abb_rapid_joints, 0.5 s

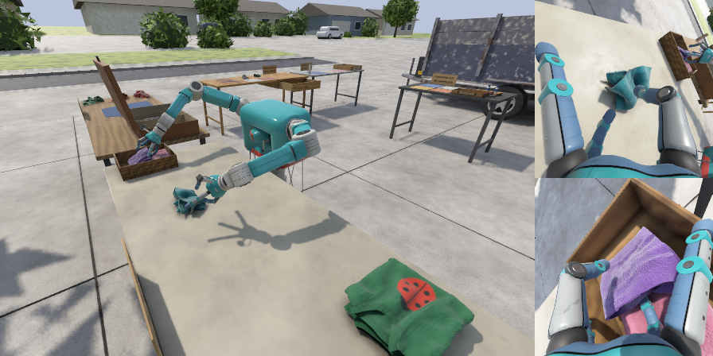R joints 115 54 -123 82 -105 32 69, 706 -283 88, 71 -1 -70, -70 1 -71, 55, tips 0 -34 124, 96 0 109, 0 35 124, -92 0 112. L joints 90 77 -93 68 -17 53 -77, 630 365 122, 43 -71 -56, 30 -47 83, 40, tips 0 27 123, 95 0 110, 0 -27 123, -96 0 108. Torso joints 299. Base. Camera 892 1174 640, -50 -72 -49, -82 58 -1
T_ROB_R: MoveAbsJ [115.0,54.3,-122.5,81.9,-104.6,32.0,69.2], vmax, fine, tool0;
T_ROB_R: g_MoveTo 55.4;
T_ROB_R: Set_thumb [0.0,-34.2,123.5];
T_ROB_R: Set_index [96.2,0.0,108.6];
T_ROB_R: Set_middle [0.0,34.6,123.5];
T_ROB_R: Set_ring [-92.3,0.0,112.0];
T_ROB_L: MoveAbsJ [89.8,77.1,-92.9,67.5,-16.9,52.8,-76.6], vmax, fine, tool0;
T_ROB_L: g_MoveTo 39.8;
T_ROB_L: Set_thumb [0.0,26.7,123.2];
T_ROB_L: Set_index [95.0,0.0,109.7];
T_ROB_L: Set_middle [0.0,-26.5,123.3];
T_ROB_L: Set_ring [-96.3,0.0,108.2];
Set_torso [298.6];
Set_base [0.0,0.0,0.0];

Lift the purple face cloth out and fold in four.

T_ROB_R: g_MoveTo 34.4;
T_ROB_R: Set_thumb [0.0,-22.6,123.5];
T_ROB_R: Set_index [95.8,0.0,108.8];
T_ROB_R: Set_middle [0.0,23.8,123.5];
T_ROB_R: Set_ring [-96.2,0.0,108.1];
T_ROB_L: Set_thumb [0.0,27.0,123.2];
T_ROB_L: Set_index [96.7,0.0,108.1];
T_ROB_L: Set_middle [0.0,-26.6,123.3];
T_ROB_L: Set_ring [-96.8,0.0,108.1];
Set_base [-0.2,0.0,0.0];
